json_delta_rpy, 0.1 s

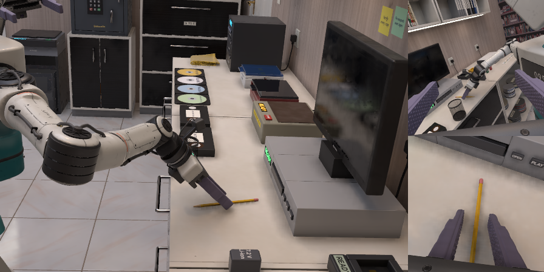R 415 -543 17, 58 -35 -73, -51 -86 0, 40. L 320 110 385, -13 -99 -7, -98 14 -14, 128. Camera -455 -1213 632, 70 60 -38, 67 -74 6

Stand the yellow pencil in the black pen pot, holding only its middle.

{"right": {"position": {"x": -0.1, "y": 0.0, "z": 0.3}, "grip": 0.00}}
